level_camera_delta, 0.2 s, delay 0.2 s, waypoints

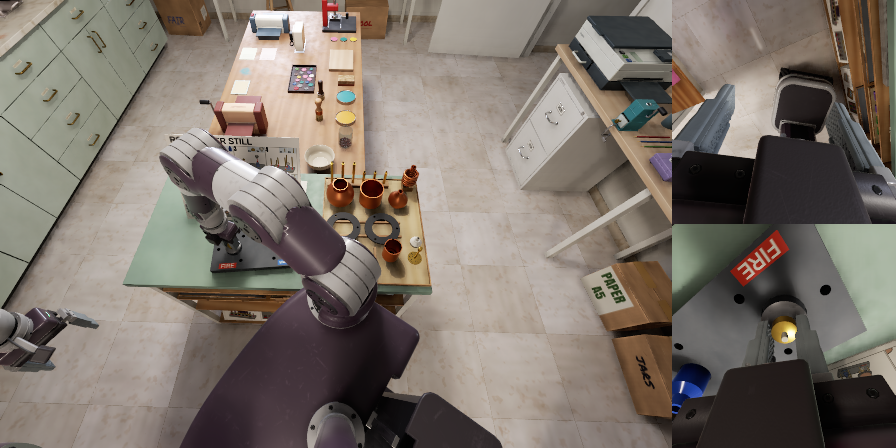R -340 815 399, 0 100 0, -93 0 36, 25. L -600 679 83, 0 100 0, 57 0 82, 94. Base. Head -55 60. Camera 877, 0 87 50, 100 0 0

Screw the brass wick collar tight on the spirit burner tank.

R500503500500504500476 L500500500500500500500 B501500501
